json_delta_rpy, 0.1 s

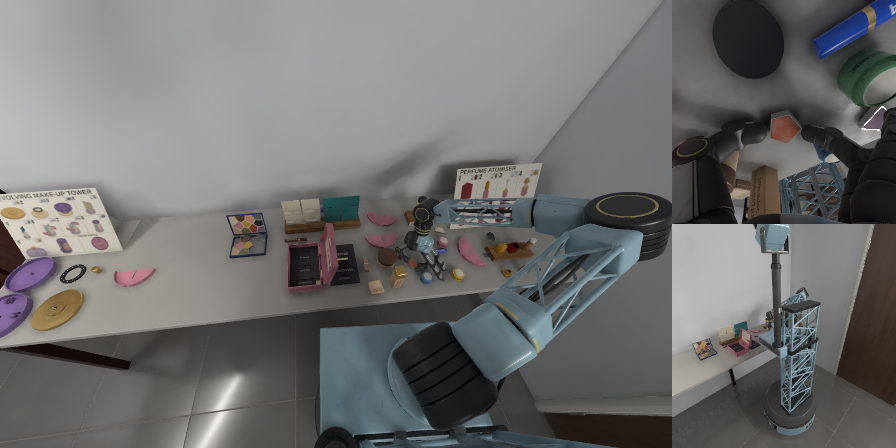R 499 -170 808, -28 3 -96, -56 -82 14, 42, tips 0 -33 157, 30 125 157, 0 32 160, -30 125 157. Base. Camera 16 199 1706, 63 -3 -78, -5 -100 0

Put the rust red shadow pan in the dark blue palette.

{"arm": {"position": {"x": 0.2, "y": -0.1, "z": 0.3}, "grip": 0.28, "thumb": {"thumb_x": 0.0, "thumb_y": -0.8, "thumb_z": 1.2}}}
